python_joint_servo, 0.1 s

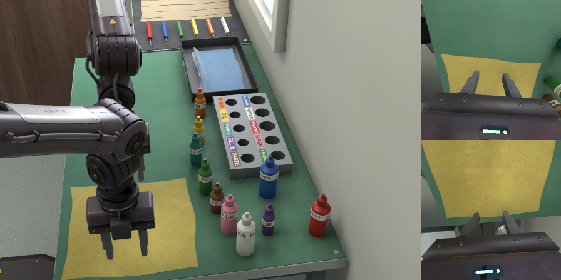R joints 87 59 -121 108 -58 -12 47, 393 -280 848, 0 0 -100, 100 0 0, 50. L joints 80 -3 -111 80 -68 -6 84, 391 -77 849, -1 0 -100, 100 0 -1, 50. Torso joints 802. Base. Camera 469 -940 1610, 9 78 -62, 99 -12 -1
right.servo_j([1.519, 1.022, -2.113, 1.890, -1.011, -0.207, 0.812])
right.gripper.move(0.050)
left.servo_j([1.389, -0.059, -1.940, 1.394, -1.185, -0.113, 1.465])
left.gripper.move(0.050)
torso.move(0.802)
base.move(0.000, 0.000, 0.000)

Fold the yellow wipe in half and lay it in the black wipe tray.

right.servo_j([1.476, 0.994, -2.120, 1.846, -0.967, -0.216, 0.786])
left.servo_j([1.355, -0.072, -1.963, 1.354, -1.155, -0.135, 1.451])
